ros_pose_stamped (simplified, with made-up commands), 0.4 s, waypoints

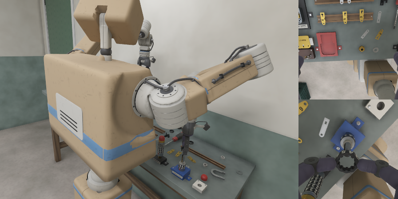R 280 -198 123, 0 0 -100, -80 -59 0, 26, tips 0 -24 131, 0 19 130. L 400 205 327, 0 0 -100, 0 -100 0, 126, tips 0 75 146, 0 -74 147. Base. Camera -327 -533 569, 69 65 -32, 70 -71 7
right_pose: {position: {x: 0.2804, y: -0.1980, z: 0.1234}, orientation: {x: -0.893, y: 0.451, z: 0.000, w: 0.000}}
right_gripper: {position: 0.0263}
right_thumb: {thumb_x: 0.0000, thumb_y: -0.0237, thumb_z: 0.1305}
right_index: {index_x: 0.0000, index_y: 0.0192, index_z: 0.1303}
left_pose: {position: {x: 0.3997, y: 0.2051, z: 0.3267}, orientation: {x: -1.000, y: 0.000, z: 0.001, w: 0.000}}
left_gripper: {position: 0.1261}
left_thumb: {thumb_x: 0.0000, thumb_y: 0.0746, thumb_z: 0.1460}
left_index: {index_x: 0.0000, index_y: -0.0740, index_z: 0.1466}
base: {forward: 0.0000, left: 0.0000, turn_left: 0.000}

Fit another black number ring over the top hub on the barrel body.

right_pose: {position: {x: 0.2801, y: -0.1984, z: 0.0862}, orientation: {x: -0.893, y: 0.451, z: 0.000, w: 0.000}}
right_gripper: {position: 0.0115}
right_thumb: {thumb_x: 0.0000, thumb_y: -0.0207, thumb_z: 0.1295}
right_index: {index_x: 0.0000, index_y: 0.0147, index_z: 0.1285}
left_pose: {position: {x: 0.4000, y: 0.2050, z: 0.3266}, orientation: {x: -1.000, y: 0.000, z: 0.001, w: 0.000}}
